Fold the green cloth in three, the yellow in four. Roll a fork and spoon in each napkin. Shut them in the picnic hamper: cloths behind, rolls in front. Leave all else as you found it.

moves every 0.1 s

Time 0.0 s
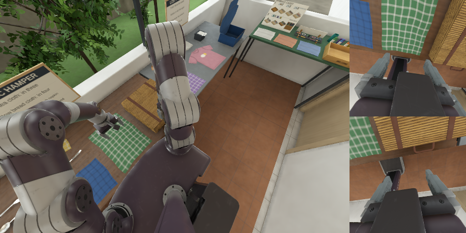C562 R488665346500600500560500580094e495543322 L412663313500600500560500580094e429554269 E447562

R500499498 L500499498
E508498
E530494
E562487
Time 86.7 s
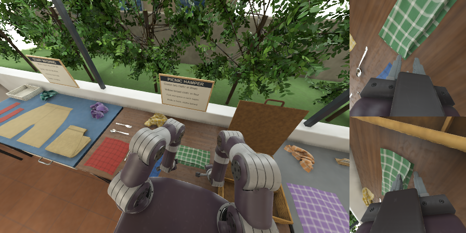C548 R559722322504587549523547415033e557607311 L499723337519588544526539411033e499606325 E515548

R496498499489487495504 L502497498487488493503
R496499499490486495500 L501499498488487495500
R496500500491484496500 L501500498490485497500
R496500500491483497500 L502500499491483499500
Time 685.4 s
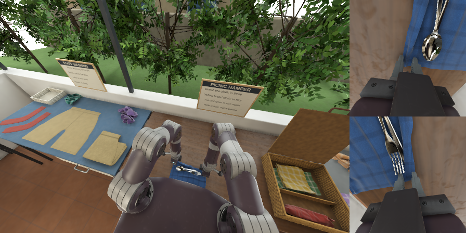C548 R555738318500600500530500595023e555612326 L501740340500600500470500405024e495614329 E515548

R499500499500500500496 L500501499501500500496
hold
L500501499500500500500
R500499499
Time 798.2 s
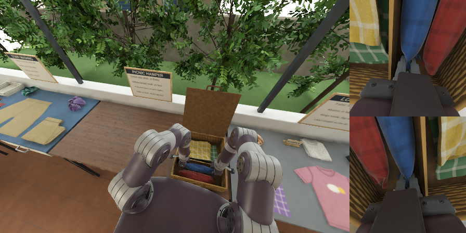C548 R574735319500600500524500597014e573608315 L515736334500600500476500403014e504610321 E515548

R499499500500500500506 L500499499500500500506
hold
hold
hold
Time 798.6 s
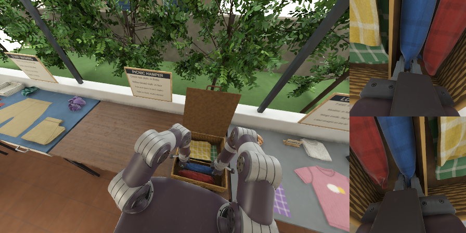C548 R574735320500600500524500597020e573608315 L515736334500600500476500403020e504610320 E515548

R500499499 L498499500
R501498499 L498498500
R502496498 L497496500
R502494498 L497494500
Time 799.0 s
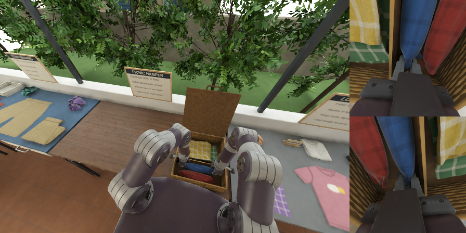C548 R575734319500600500524500597020e573608315 L515735334500600500476500403020e504610321 E515548

R501489498 L497489499
R501483499 L498483499
R500474499 L498475498
R500468498 L498468498
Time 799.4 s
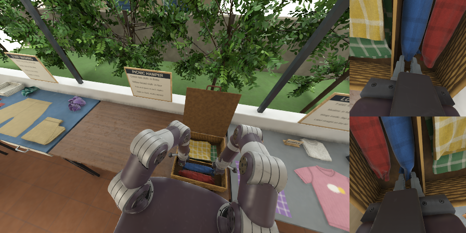C548 R575727319500600500524500597020e574601314 L514729334500600500476500403020e503603320 E515548

R499463497 L498463497
R498461497 L498461496
R498462498e493466481 L498463496e496480496
R499467498 L498468497e492472490
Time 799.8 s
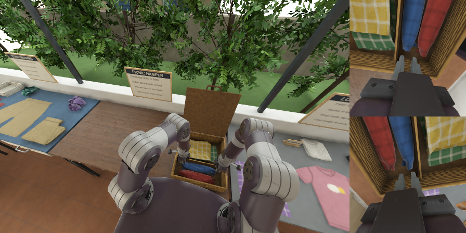C548 R575712318500600500524500597020e572586309 L514713333500600500476500403020e500588317 E515548

R499475498 L499475497
R499483498500500500500e498486491 L500483498
R499492499e498495493 L499492499
Re500499497
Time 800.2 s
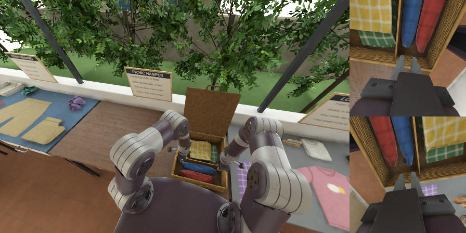C548 R575704318500600500524500597020e571579305 L513705332500600500476500403020e498582314 E515548

hold
hold
hold
hold
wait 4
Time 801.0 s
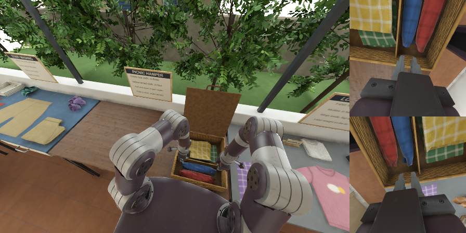C548 R575704317500600500524500597020e571579305 L513705332500600500476500403020e498582314 E515548

B501505500
B502514500
R498499500 B504526500
B505538501
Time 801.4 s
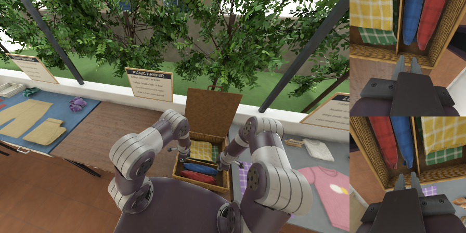C548 R574704318499600500524500597020e568579306 L512705333500600500476500403020e496582315 E515548

B507548501
B508555501
B509561501
B509565502
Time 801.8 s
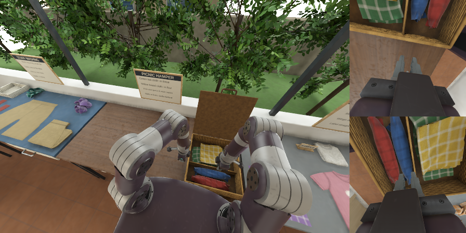C548 R575704318500600500524500597020e571579305 L513705333500600500476500403020e498582314 E515548

B510567501
B510567501
B509565501
B508561502
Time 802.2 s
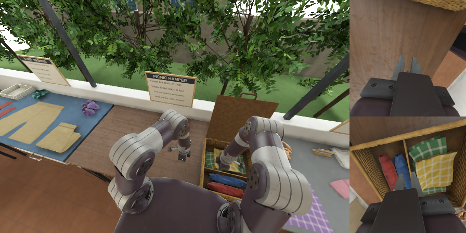C548 R575704317500600500524500597020e571579304 L514705332500600500476500403020e499582314 E515548

B508554501
B507546501
B506536501
B504525501
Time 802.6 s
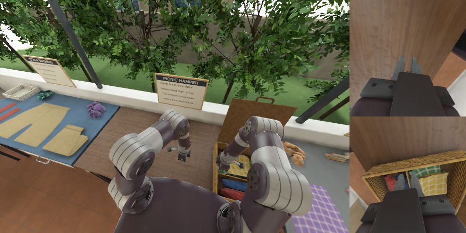C548 R576704317500600500524500597020e573579304 L514705332501600500476500403020e500582313 E515548

B502514500
hold
hold
hold
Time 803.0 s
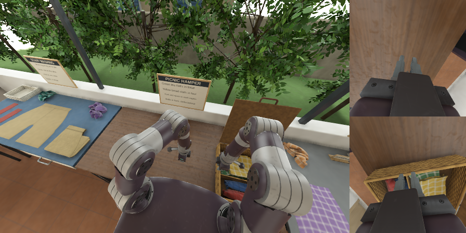C548 R576704317500600500524500597020e572579304 L514705332500600500476500403020e499582314 E515548

hold
hold
hold
hold
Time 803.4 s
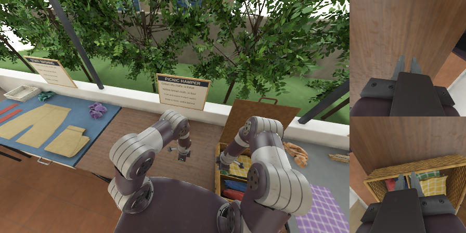C548 R575704317500600500524500597020e571579305 L513705332500600500476500403020e498582314 E515548

hold
hold
R500499500
R504496506502500499500
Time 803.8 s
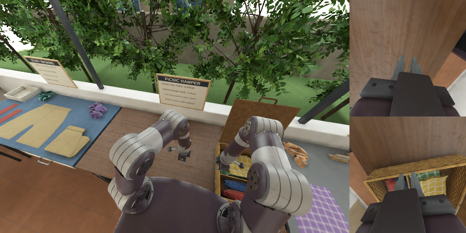C548 R575704318500600500524500597020e571579305 L513705332500600500476500403020e498582314 E515548

R511491516506501498500
R519484527510502496500
R527476537513502495500e508485495 Le500500499
R535467547517503494500
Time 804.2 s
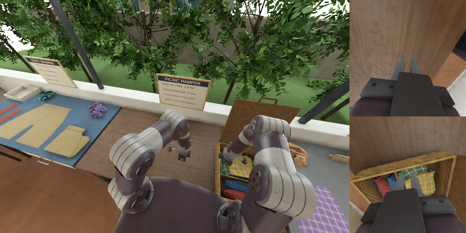C548 R583698328505599513525486596020e573575303 L513706332500600500476500403020e498582314 E515548

R541457553520503494500
R545446555523503494500e513475485
R547435554525502495500e511475477
R547424549525501495500e510474473
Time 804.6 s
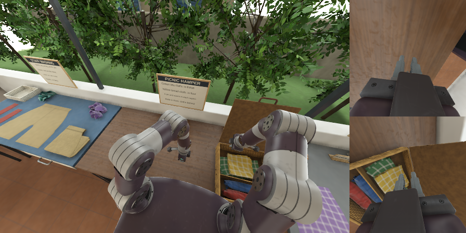C548 R601677351514589543527455585020e578564297 L513705332500600500476500403020e498582313 E515548

R544418541524499496500
R540416531522498497500e507473474
R536418520518497498500e504476470
R531421508514496498500
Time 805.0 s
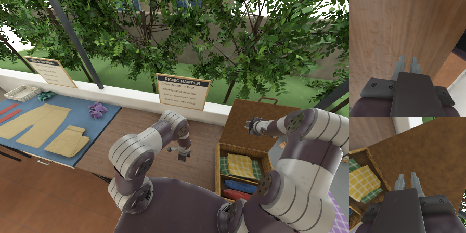C548 R618643365516572568523430568020e581553286 L513705332500600500476500403020e498582313 E515548

R526427496510496498500
R522437487506497498500
R519447482502498498500
R516457479499499498500
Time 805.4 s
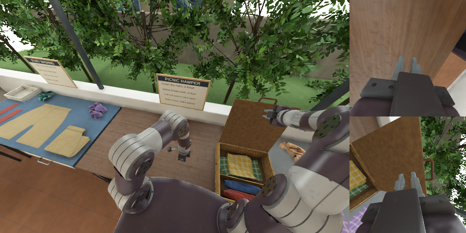C548 R629616361515564575518424562020e580543275 L513705332500600500476500403020e498582314 E515548

R514466478498500498500
R511475479497501498500
R508483484497502498500
R504490490
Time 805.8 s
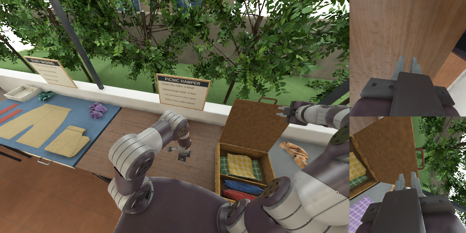C548 R634605353518567573516425564020e577539269 L513705333500600500476500403020e498582314 E515548

hold
R499498498
R498499499
hold
hold
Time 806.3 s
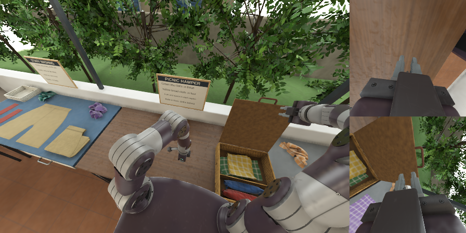C548 R635604351518567572517426565020e577539268 L513705333500600500476500403020e498582314 E515548

hold
hold
R498498499
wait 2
R498499499
hold
R499499502
R500499508
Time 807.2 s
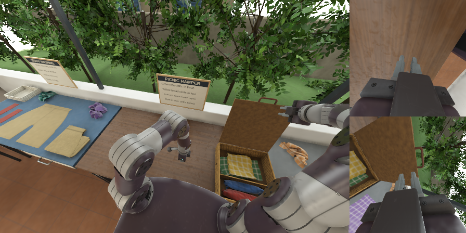C548 R635604352518567572517426565020e577539268 L513705333500600500476500403020e498582314 E515548

R503499519500500500504
R507499533
R509499544
R510500548500500499500
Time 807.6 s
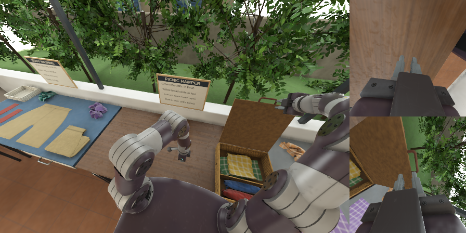C548 R638604367518567572517426565024e582544276 L513705333500600500476500403020e498582314 E515548

R509499543500500499503
R506498531
R502497518
R500497507
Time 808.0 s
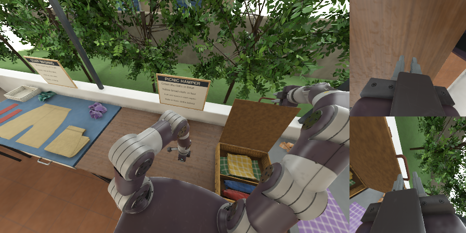C548 R641604379518568571516426566027e586551286 L513705332500600500476500403020e497582313 E515548

hold
hold
hold
hold
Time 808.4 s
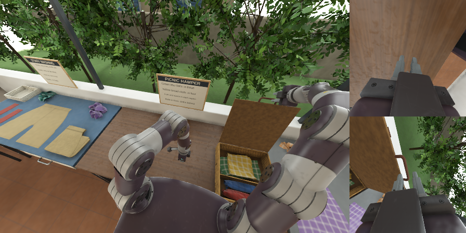C548 R641604379518567572516426565027e587551286 L513705332500600500476500403020e498582314 E515548

hold
hold
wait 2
R499501501
R499503504
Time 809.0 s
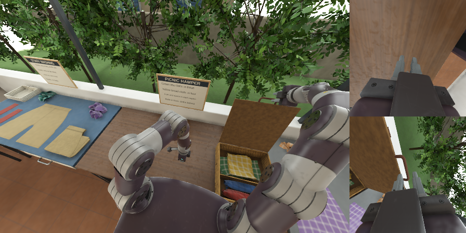C548 R642604379518567572516426565027e587552287 L513705332500600500476500403020e498582314 E515548

R500507508
R501510511
R502514514
R502515516
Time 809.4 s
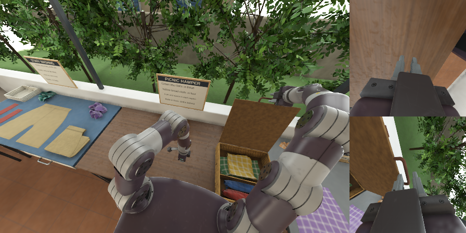C548 R643609384518567572516426565027e589556291 L513705332500600500476500403020e498582314 E515548

R502514515
R501512512
R500508508
R500504505
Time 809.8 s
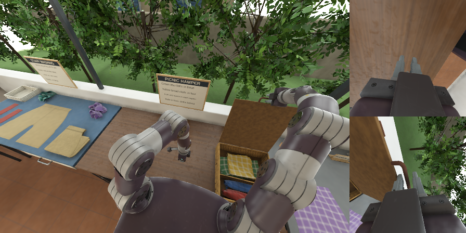C548 R644615390518567572516426565027e591561295 L513705332500600500476500403020e497582313 E515548

R499501502
hold
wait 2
R499498499
hold
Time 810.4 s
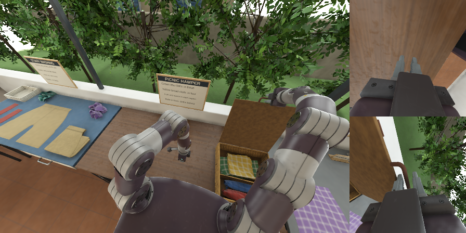C548 R644615391518567572516426565027e592562296 L513705332500600500476500403020e498582313 E515548

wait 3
R498500498500500500496
R498501497
hold
R498499498500500500496
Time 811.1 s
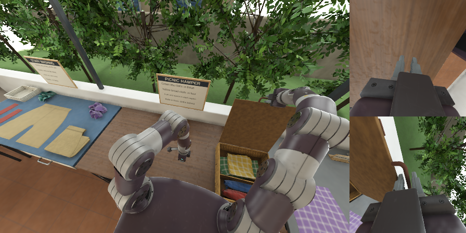C548 R644616390518567572516426565023e592562296 L513705332500600500476500403020e498582313 E515548

hold
R498499499500500500496
hold
R498498499500500500496
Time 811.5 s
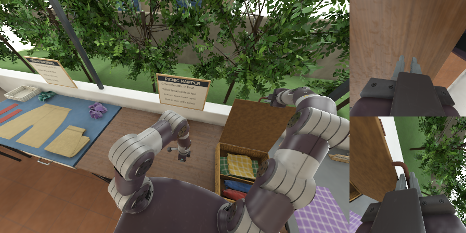C548 R644616390518567572517426565015e592562296 L513705332500600500476500403020e498582313 E515548

hold
R498499499500500499497
hold
hold
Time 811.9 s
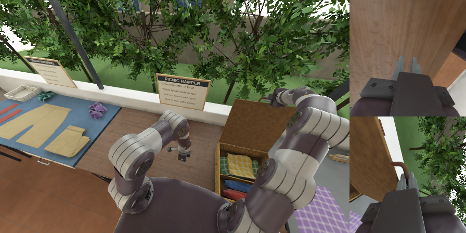C548 R644616390519567572516426565010e591562296 L513705332500600500476500403020e498582313 E515548

hold
R497498494
R496496488
R495495482500499500500
R493494477
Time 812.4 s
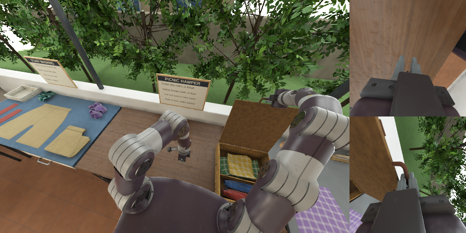C548 R643615386518567572516426565010e590558293 L513705332500600500476500403020e498582313 E515548

R492494471
R491494467500500500500
R491495464
R491496463500500499500
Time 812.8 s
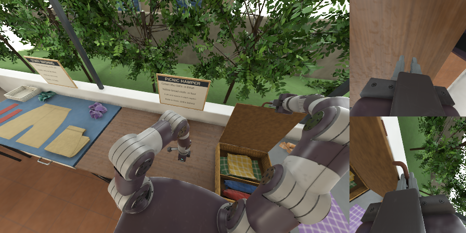C548 R640613374518566573516425564010e586550284 L513705332500600500476500403020e498582314 E515548

R491498462
R491499462
R491501463
R491502463
